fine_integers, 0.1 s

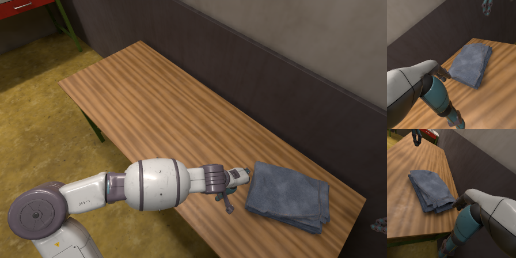R 685 -452 255, 1 0 -100, 76 65 1, 119, tips 21 -14 152, 30 128 154, 6 130 154. L 650 137 252, 0 0 -100, -84 54 -1, 119, tips 21 13 152, 30 -128 154, 6 -130 155. Base. Camera 311 192 1102, 52 20 -83, 40 -91 3
68514,-45152,25486,13212,28458,94,11900,2088,-1357,15184,2985,12799,15413,605,13007,15444,65024,13700,25207,-15041,27554,-76,11900,2110,1327,15196,2971,-12811,15408,553,-12993,15483,0,0,0

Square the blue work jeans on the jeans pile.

done
